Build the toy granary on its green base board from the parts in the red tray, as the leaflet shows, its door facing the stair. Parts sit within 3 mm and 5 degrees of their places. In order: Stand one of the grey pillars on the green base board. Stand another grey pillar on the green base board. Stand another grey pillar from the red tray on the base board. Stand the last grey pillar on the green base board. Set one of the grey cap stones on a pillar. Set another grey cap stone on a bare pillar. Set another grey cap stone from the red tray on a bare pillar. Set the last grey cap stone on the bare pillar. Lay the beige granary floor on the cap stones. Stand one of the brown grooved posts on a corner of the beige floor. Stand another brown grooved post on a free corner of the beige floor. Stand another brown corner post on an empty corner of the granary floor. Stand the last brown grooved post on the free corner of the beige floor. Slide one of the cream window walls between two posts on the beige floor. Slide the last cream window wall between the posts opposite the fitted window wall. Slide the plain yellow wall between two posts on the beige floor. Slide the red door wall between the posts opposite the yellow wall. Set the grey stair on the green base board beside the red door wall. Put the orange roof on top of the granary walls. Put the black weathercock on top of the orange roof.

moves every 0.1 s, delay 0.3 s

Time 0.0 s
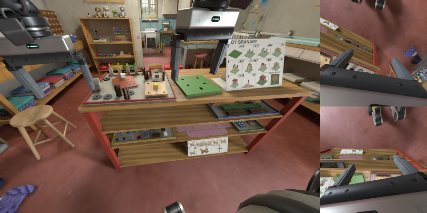C539 R520528314500600500406500465110e586486290 L433538310500600500406500466110e395495250 E479538

hold
R500498500 L500498500
R500493500e500493500 L500493500e500493500
R500486500e500485500 L500486500e500485500
R500480500e500480500 L500480500e500480500
R500476500e499479500 L500476500e501478500
R500474500e499478500 L500474500e501478500
R500477500e499478500 L500477500e500479500
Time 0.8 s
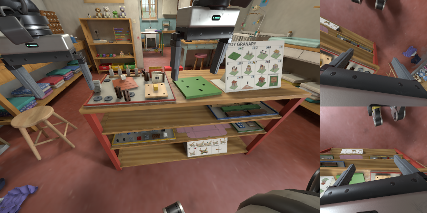C539 R520528314500600500406500465110e586487290 L433538310500600500406500466110e395496250 E479538

R500480500e500479500 L500480500e500479500
R500480500e500479500 L500480500e500479500
R500480500e500479500 L500479500e500479500
R500479500e500479500 L500479500e500479500
R500480500e500479500 L500480500e500480500
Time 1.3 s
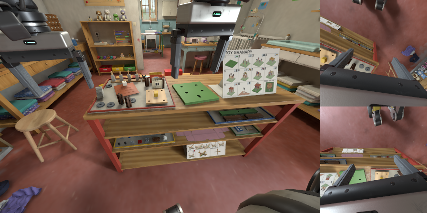C539 R520526314500600500406500465110e586486290 L433537310500600500406500466110e395494250 E479538

R500480500e500480500 L500480500e500480500
R500480499e500480500 L500480500e500480500
R500480500e500480500 L500480500e500480500
R500482500e501481500 L500482500e499481500
R500487500e501482501 L500487500e498482500
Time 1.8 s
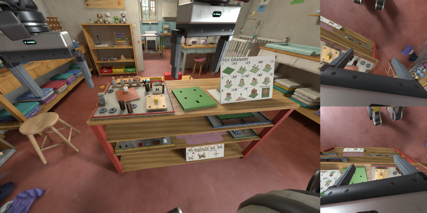C539 R520526314500600500406500465110e586487290 L433537310500600500406500466110e395495250 E479538

R500494500 L500494500
hold
hold
hold
hold
